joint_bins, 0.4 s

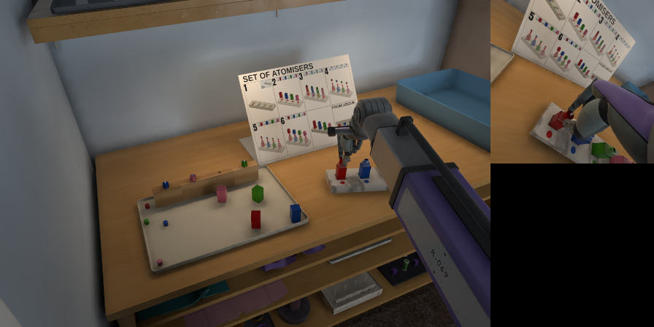R joints 36 97 107 -2 -60 4, 616 -404 896, 0 0 -100, 76 -64 0, 1, tips 13 34 123, 17 62 122, 5 38 89, -9 33 81, -18 34 72. Torso joints 522. Base. Camera 170 331 1466, 63 -52 -57, -66 -75 -5

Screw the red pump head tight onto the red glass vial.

128 128 128 128 128 128 21 128 119 130 127 136 129 128 128 128 128 128 128 128 128 128 128 128 128 128
